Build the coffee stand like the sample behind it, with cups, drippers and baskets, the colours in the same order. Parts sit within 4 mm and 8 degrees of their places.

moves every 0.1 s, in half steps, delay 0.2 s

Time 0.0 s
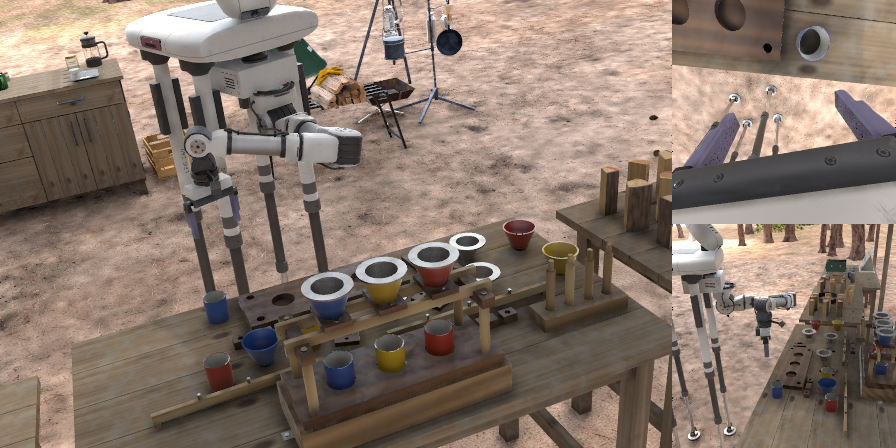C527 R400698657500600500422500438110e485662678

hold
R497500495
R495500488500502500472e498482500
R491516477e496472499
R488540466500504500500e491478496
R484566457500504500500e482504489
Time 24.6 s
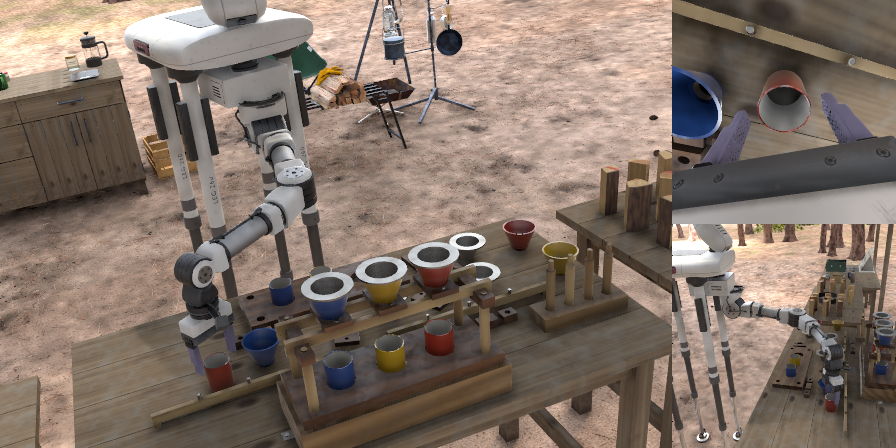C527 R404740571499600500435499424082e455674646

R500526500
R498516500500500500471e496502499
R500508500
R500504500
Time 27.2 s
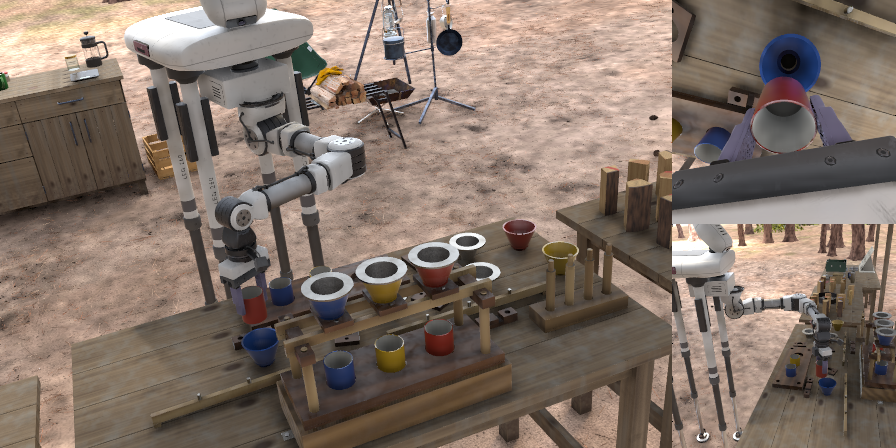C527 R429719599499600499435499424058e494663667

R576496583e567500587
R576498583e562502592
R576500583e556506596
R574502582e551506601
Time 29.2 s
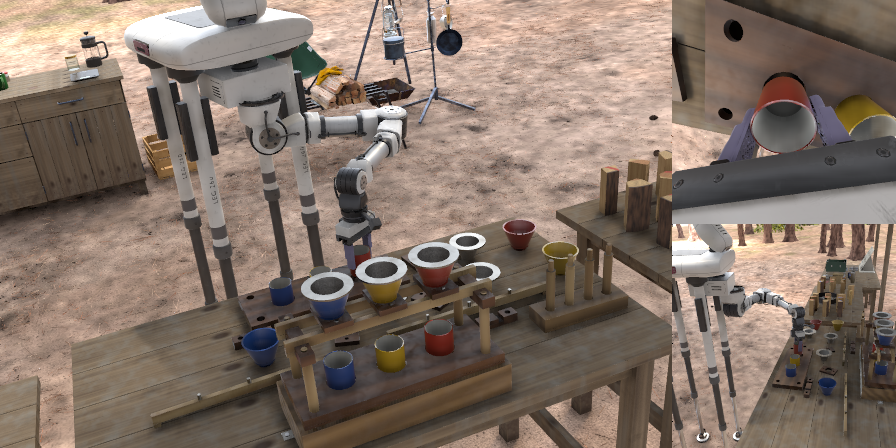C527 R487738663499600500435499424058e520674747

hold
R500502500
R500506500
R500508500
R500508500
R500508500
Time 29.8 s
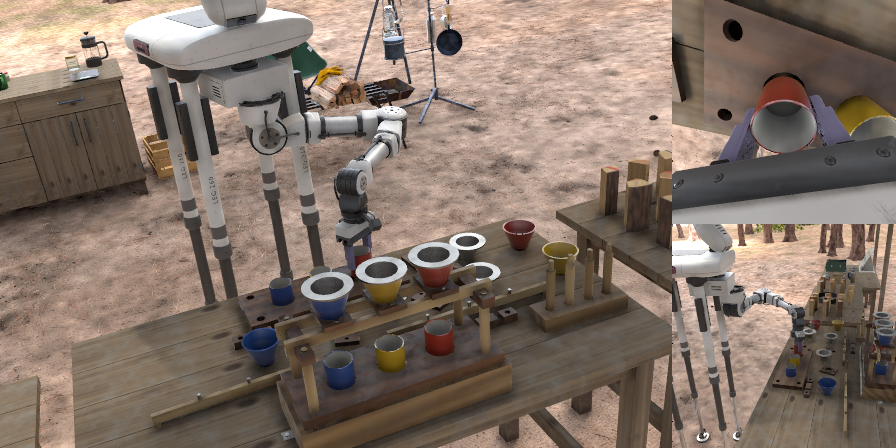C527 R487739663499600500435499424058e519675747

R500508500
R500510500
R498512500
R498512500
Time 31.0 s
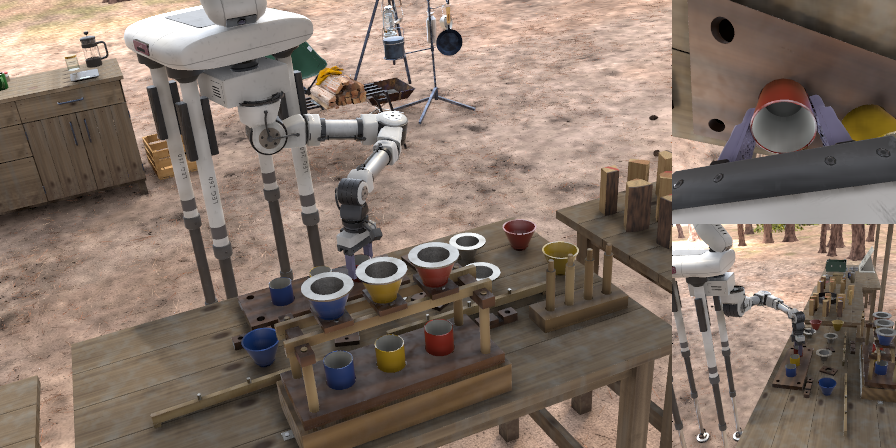C527 R487745663499600500435499424058e519679747

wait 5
R500500500500500500518
hold
hold
hold
hold
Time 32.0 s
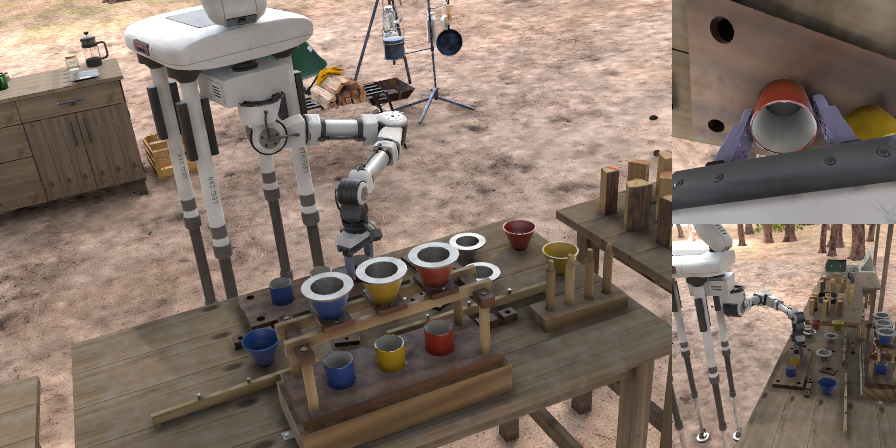C527 R487745663499600500435499424076e519679747

hold
R500494500
R500484500
R500474500
R500464500
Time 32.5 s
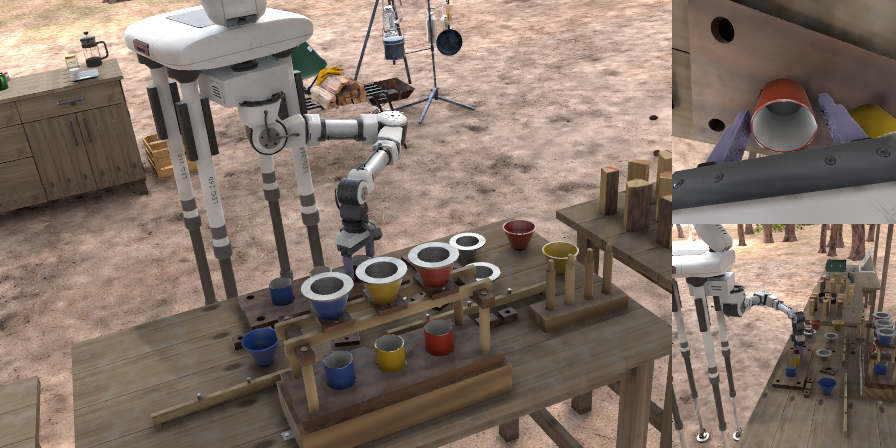C527 R487744663499600500435499424076e519678747

R500454500
R502446500
R502448500
R500460500
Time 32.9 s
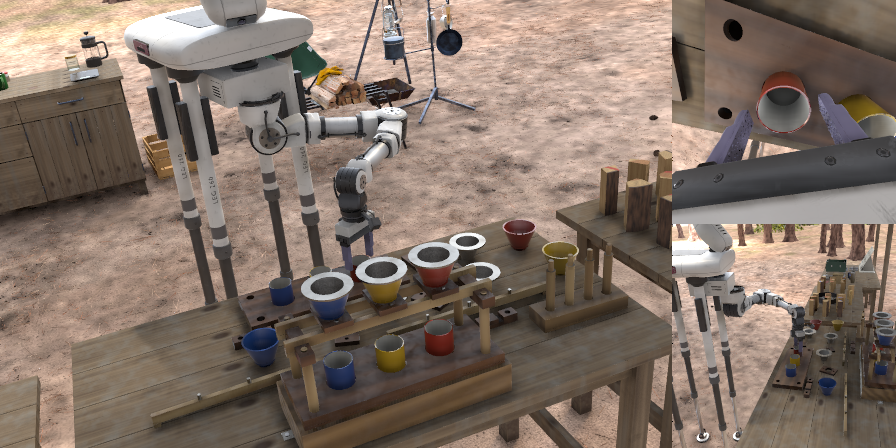C527 R487734663499600500435499424076e520674747

R500474500
hold
R500498500
hold
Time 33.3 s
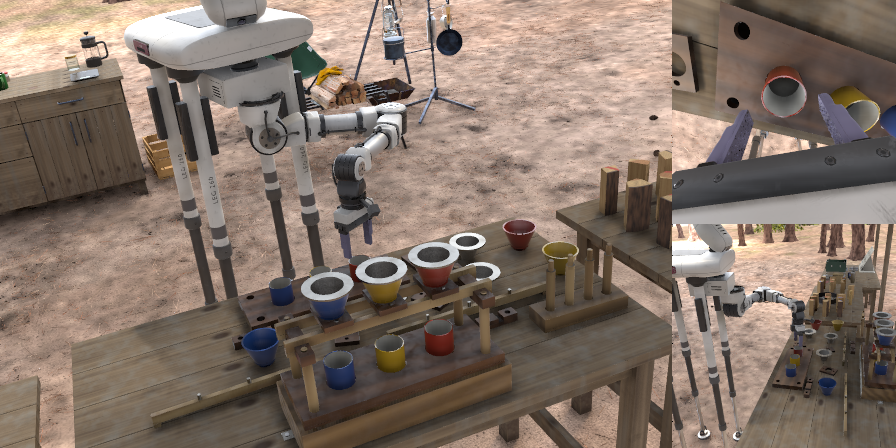C527 R487728663499600500435499424076e520671747

hold
B500501500
B501503500
B503507500
B505511500
B506515500
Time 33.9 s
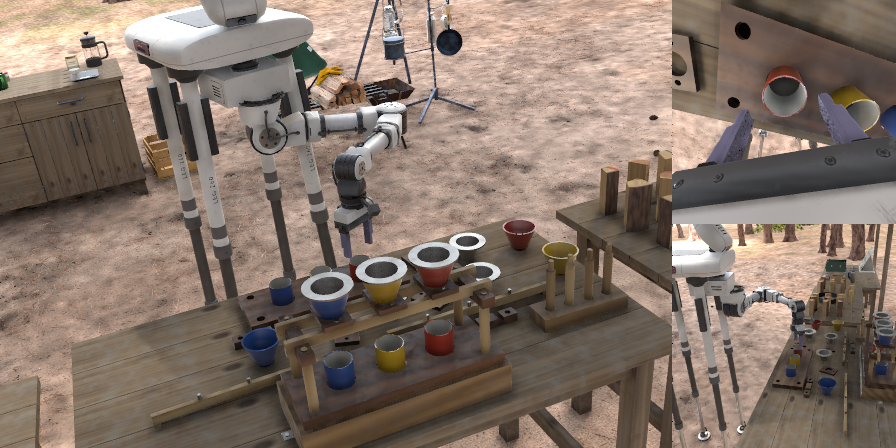C527 R488728663499600500435499424076e521671747

B507519500
B508523500
B510526500
B512529500
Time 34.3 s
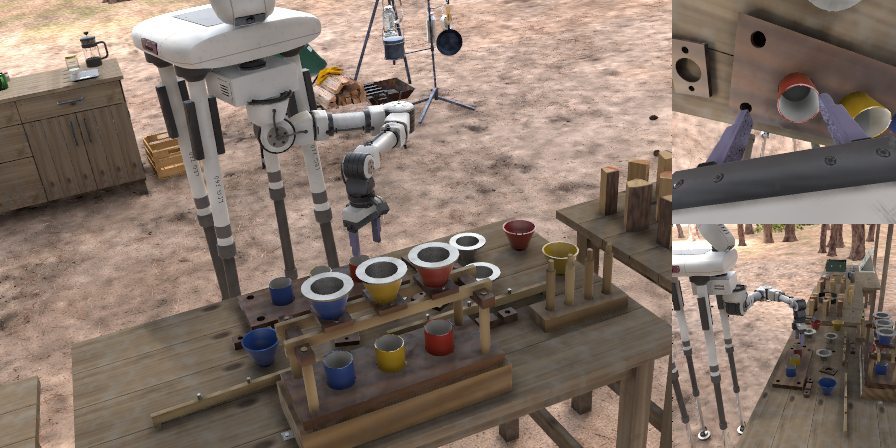C527 R495728664499600500435499424076e529671749

B513532500
B513535500
B514538500
B515540500
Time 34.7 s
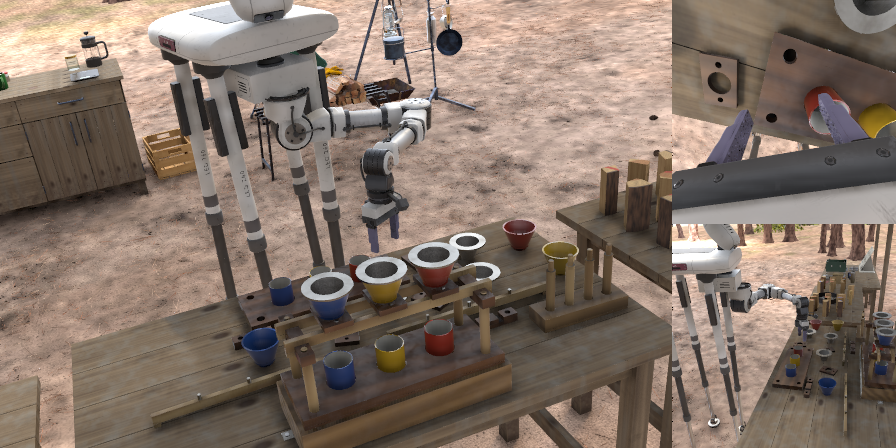C527 R509728667499600500435499424076e544671751

B516541500
B516542500
B517544500
B517545500
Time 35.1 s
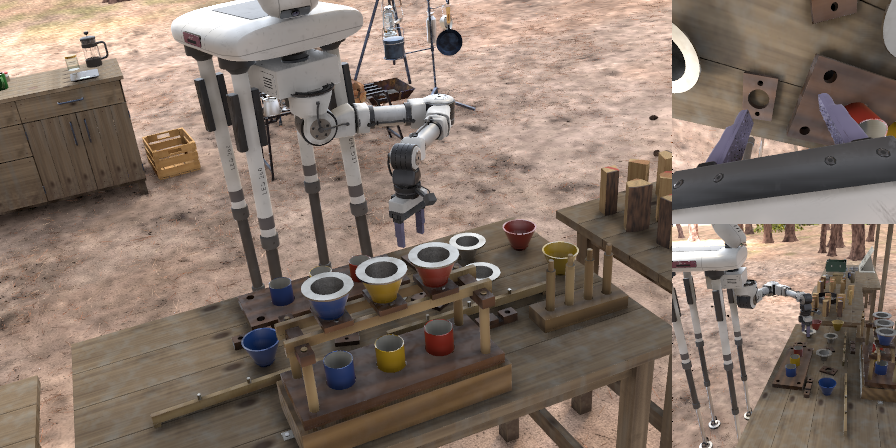C527 R527728670499600500435499424076e562671755

B517545500
B517545501
B517544501
B517544500
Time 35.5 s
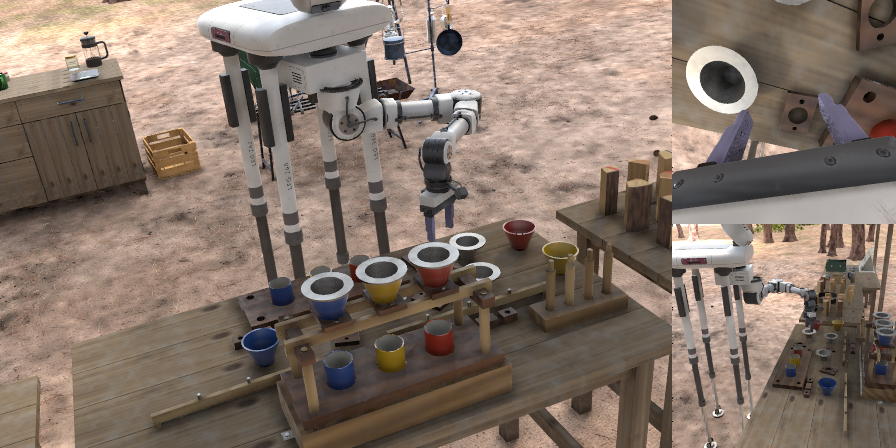C527 R547728674499600500435499424076e583671759

B517543500
B516541500
B515539500
B514538500
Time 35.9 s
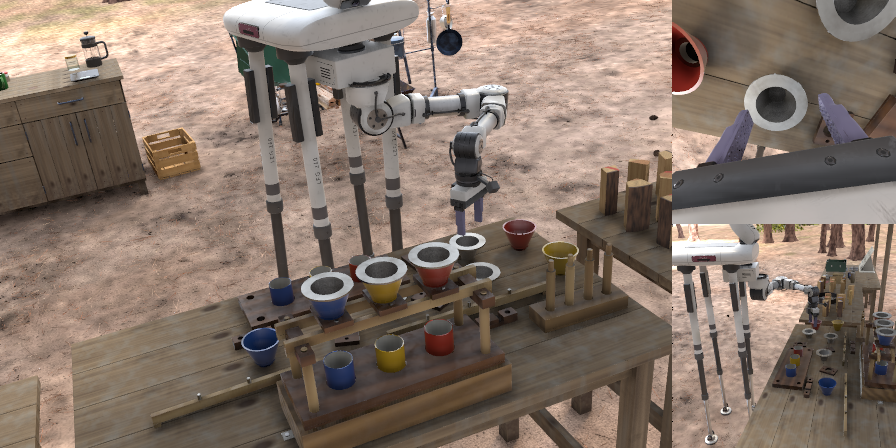C527 R567728678499600500435499424076e602671763

B514535500
B513532500
B511529500
B510527500
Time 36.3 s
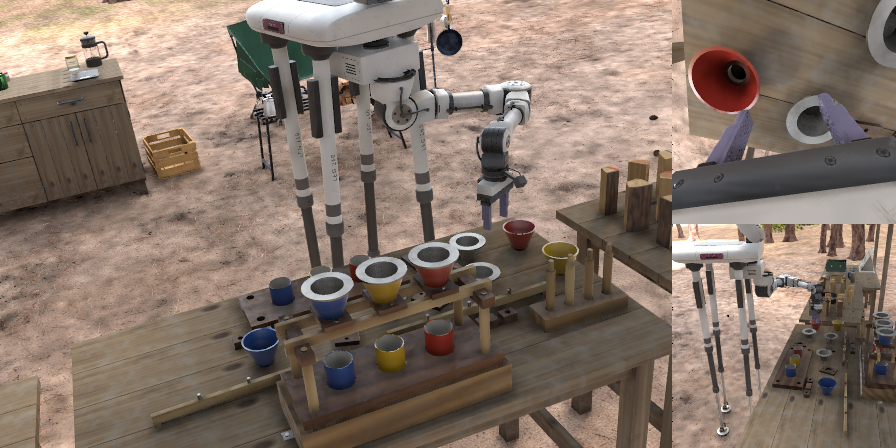C527 R584728681499600500435499424076e618671765

B509523500
B507519500
B506516500
B505512500
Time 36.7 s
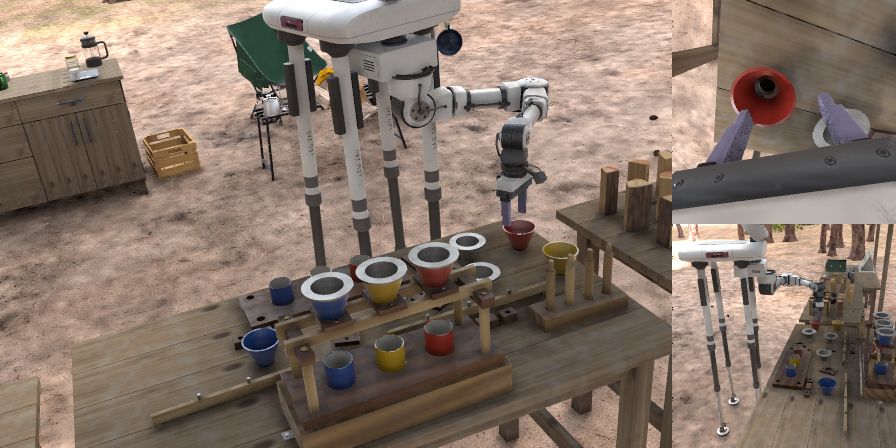C527 R595728683499600500435499424076e629671768

B503508500
hold
hold
hold
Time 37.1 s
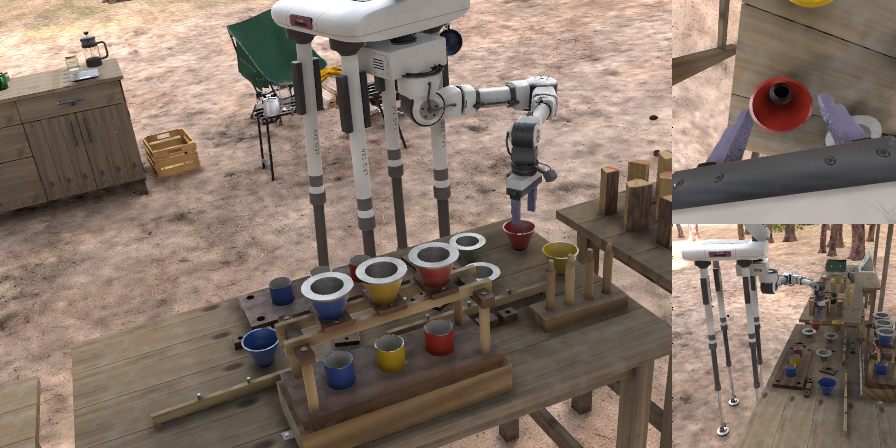C527 R600728684499600500435499424076e633671768

hold
hold
hold
R501488496
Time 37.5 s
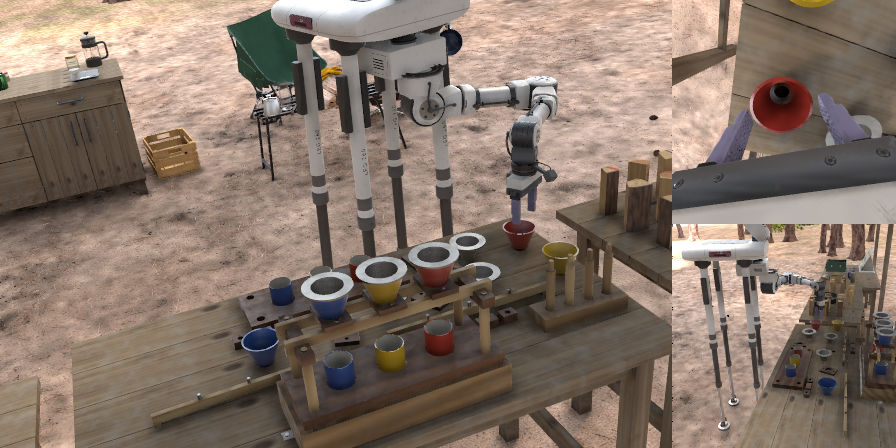C527 R600728684499600500435499424076e633671768

R502476490
R507462473500498500500
R510454451500494500464
R516450428500492500500
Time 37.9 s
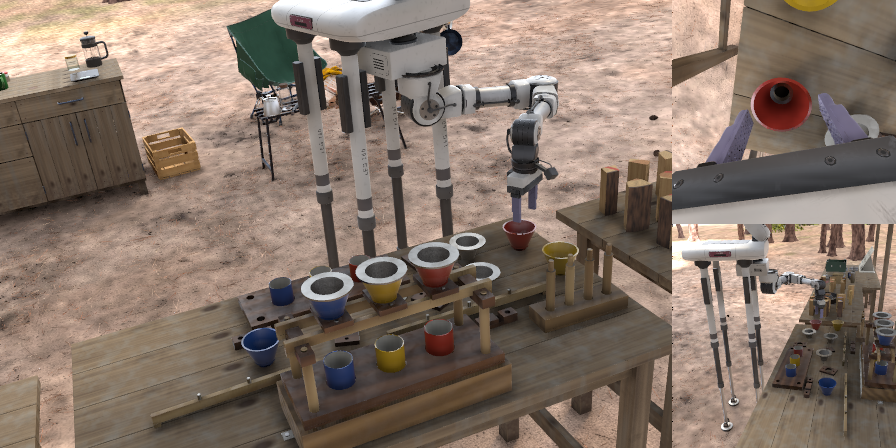C527 R600725683499600500435499424076e633669766

R522450413500492500500e506468417
R524454403500490500500
R525458401500490498500
R524464397499490498500e488472408
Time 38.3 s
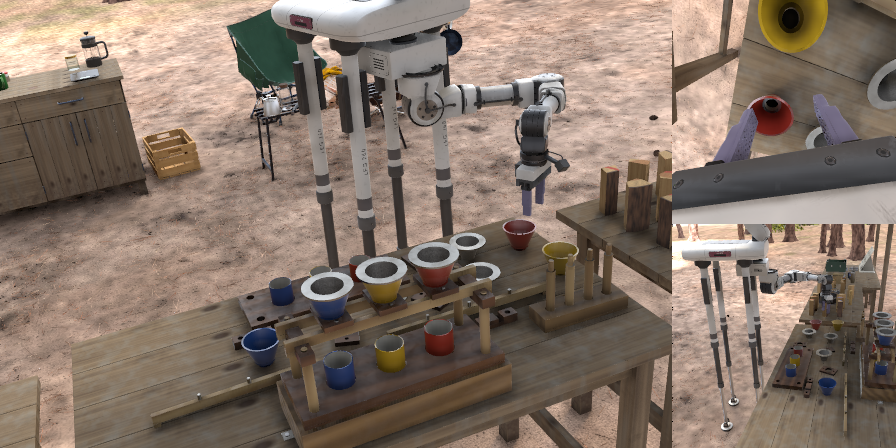C527 R604714666499600500440500420051e634663749

R526468395498490500500e483472411
R526472395498490500500
R526474395499490498500
R526482393500490498500
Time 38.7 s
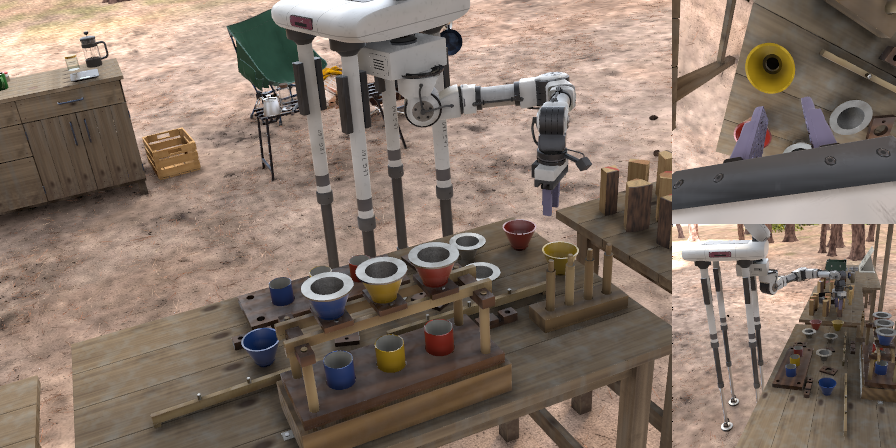C527 R610706644499600500446500416040e631658729

R526486393500490500500e457484407
R525494401499490498500
R524500413499490498500
R519512431
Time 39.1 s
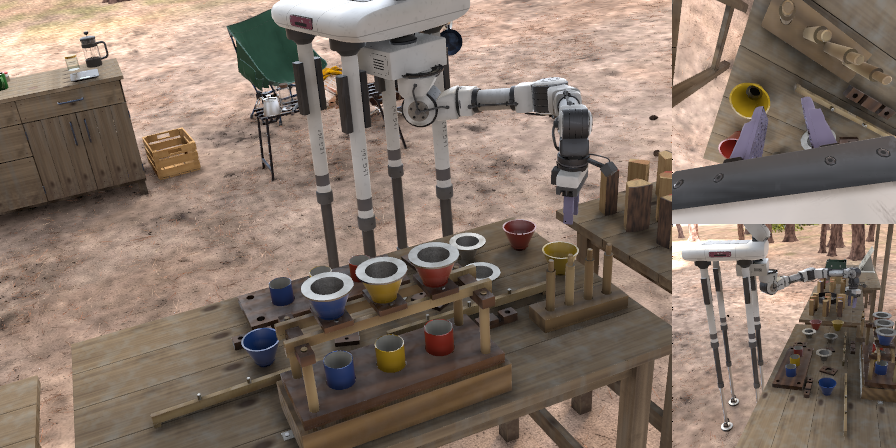C527 R615702622499600501453500412040e621655708

R515522446499496498500
R510526467499496498500
R506522485
R503514495
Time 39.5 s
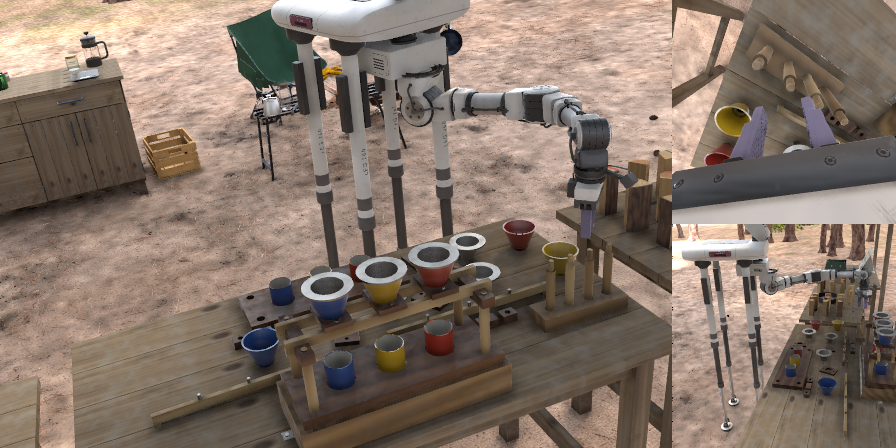C527 R618705608499600501457500410040e614657697

hold
hold
hold
R500506500
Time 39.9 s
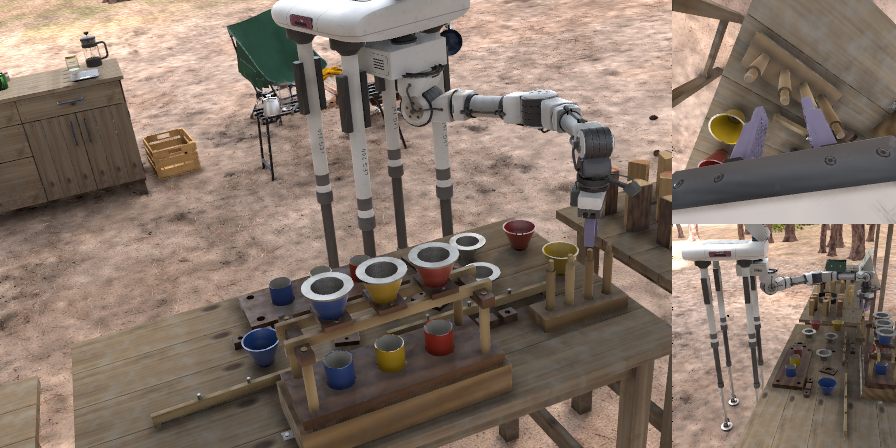C527 R619707607500600500457500410040e613658696

R500514500
R498526500
R498536500e503512505
R500544500498500500500
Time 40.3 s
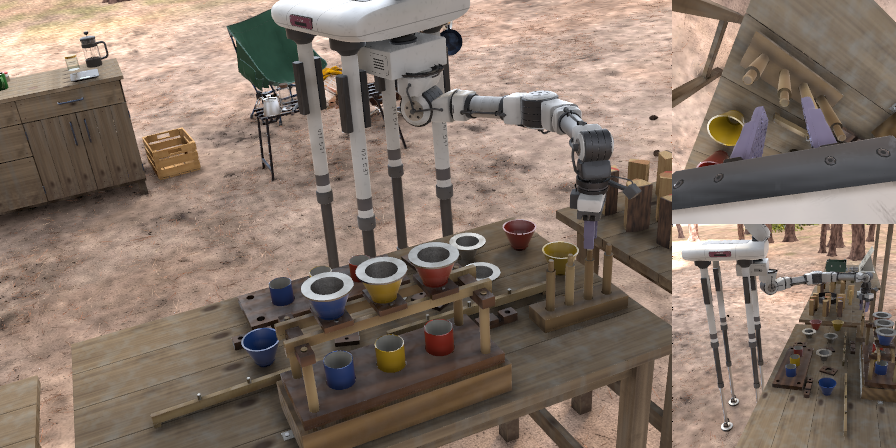C527 R618710607500600500457500410040e614660696

R502548500
R500552500
R498552500
R498546500
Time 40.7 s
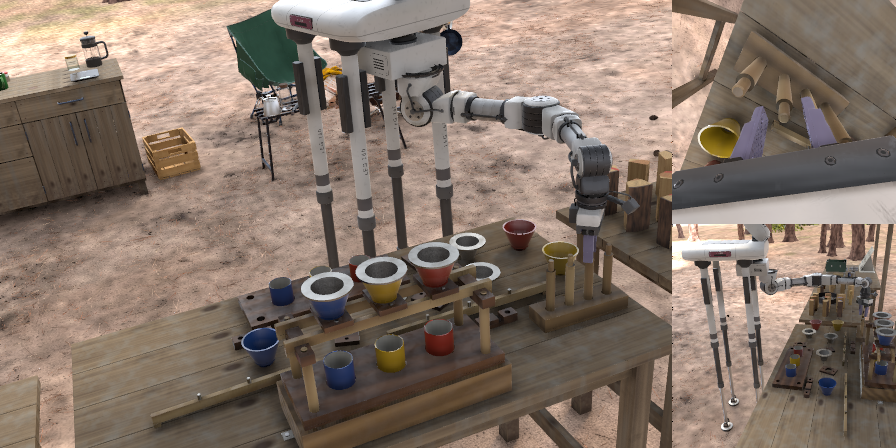C527 R618720607500600499457499410040e614664697

R500540500
R500528500
R500518500500500500470
R500508500
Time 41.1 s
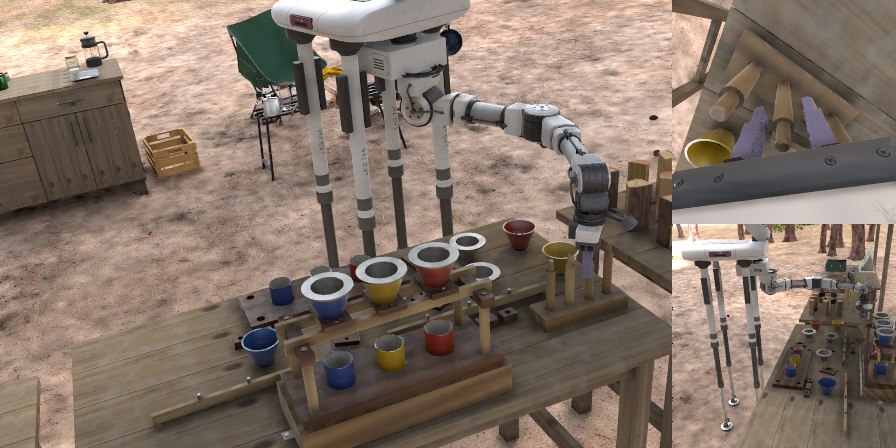C527 R618729606500600499457499410040e614669697

R500504500
hold
hold
hold
